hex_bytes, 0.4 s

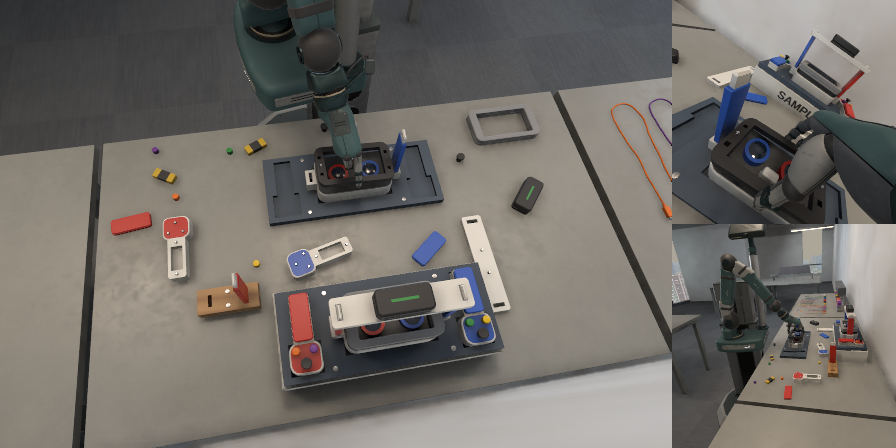R 58 738 455, 18 98 3, 17 0 -98, 59, tips 15 -3 124, 15 99 125, 6 45 63. Base. Camera 826, 3 92 39, 100 -3 0

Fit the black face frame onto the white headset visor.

7F380F85D8008008008A7800800800800800800800800800800800800
